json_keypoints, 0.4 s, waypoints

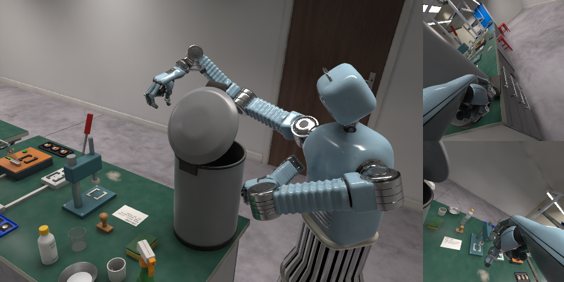R 571 -505 407, -1 0 -100, 94 34 -1, 45, tips 16 58 128, 26 119 127, 7 120 127, -9 63 72, -20 61 63. L 249 -225 59, -10 10 -99, -90 42 14, 0, tips 34 -119 86, 32 -160 131, 6 -63 69, -9 -58 63, -21 -58 57. Camera 732 729 840, -27 -86 -43, -96 27 6
{"right": {"points": [572.2, -505.1, 526.6, 540.9, -515.6, 406.8, 601.6, -493.5, 406.4], "thumb": [15.9, 58.3, 127.6], "index": [26.0, 119.3, 127.1], "middle": [6.8, 119.7, 127.1], "ring": [-9.0, 63.2, 71.8], "little": [-20.4, 61.0, 62.8]}, "left": {"points": [261.6, -237.3, 177.9, 240.4, -220.8, 60.5, 258.4, -229.1, 57.8], "thumb": [34.0, -119.0, 85.9], "index": [31.9, -160.2, 131.0], "middle": [5.6, -63.0, 69.3], "ring": [-9.1, -57.8, 62.8], "little": [-21.2, -57.9, 56.6]}}

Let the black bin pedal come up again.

{"right": {"points": [572.4, -504.7, 526.3, 541.1, -515.3, 406.5, 601.9, -493.1, 406.1], "thumb": [15.8, 58.4, 127.6], "index": [25.8, 120.1, 127.1], "middle": [6.8, 119.9, 127.1], "ring": [-9.1, 63.1, 71.8], "little": [-19.8, 61.1, 62.9]}, "left": {"points": [261.8, -237.4, 195.8, 240.3, -220.7, 78.5, 258.3, -229.0, 75.7], "index": [31.2, -166.0, 127.3], "middle": [5.6, -62.3, 69.2], "ring": [-9.2, -58.1, 63.6], "little": [-21.2, -58.1, 57.1]}}
